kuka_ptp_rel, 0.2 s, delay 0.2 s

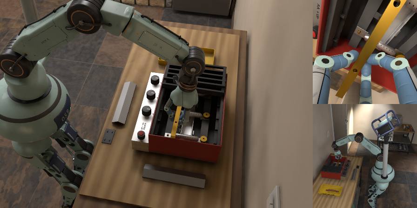R joints 0 40 74 -12 66 6, 575 -53 1004, -10 -19 -98, 99 -3 -10, 11, tips 0 -20 147, 8 7 144, -7 7 145. Torso joints 307. Base. Camera 634 -758 1954, -12 62 -77, 98 20 0

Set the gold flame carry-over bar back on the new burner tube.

PTP_REL {A1 -0.95, A2 1.07, A3 0.32, A4 -0.11, A5 -1.16, A6 1.23}
GRIP(0.0)
